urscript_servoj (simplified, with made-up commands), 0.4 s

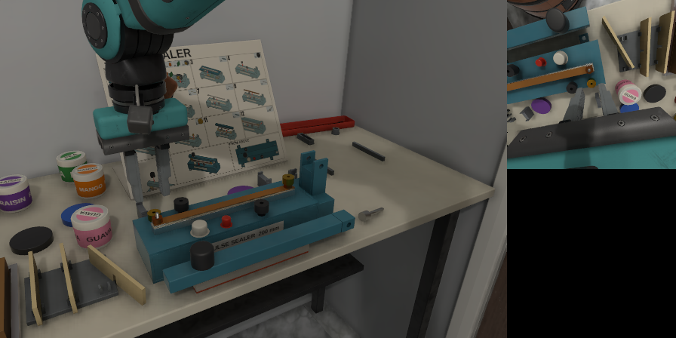R joints -33 2 114 0 63 21, 546 320 101, 0 0 -100, -22 97 0, 27. Camera 33 313 379, 86 -24 -45, -27 -96 0
servoj([-0.5846, 0.0409, 1.9976, -0.0045, 1.1020, 0.3603])
rq_move(192)

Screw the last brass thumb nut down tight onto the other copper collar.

servoj([-0.5849, 0.0592, 2.0231, -0.0044, 1.0584, 0.3618])
